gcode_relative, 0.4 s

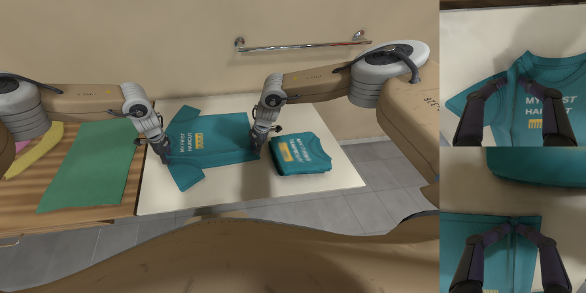R 417 -203 815, 1 0 -100, -100 -1 -1, 6, tips 0 -12 144, 0 10 144. L 417 175 817, 0 0 -100, 100 0 0, 18, tips 0 17 146, 0 -17 146. Base. Head -7 57. Camera 89 -8 1380, 53 -7 -84, -12 -99 0

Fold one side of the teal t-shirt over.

T1 G91 G1 X1.2 Y0.9 Z1.0 A0.0 B0.0 C0.0 S0.0
T1 M100 (thumb) 0.0 8.7 -4.3
T1 M100 (index) 0.0 -12.6 -5.8
T2 G91 G1 X0.0 Y0.0 Z0.0 A0.0 B0.0 C0.0 S0.0
T2 M100 (thumb) 0.0 -15.8 -7.6
T2 M100 (index) 0.0 20.4 -9.7
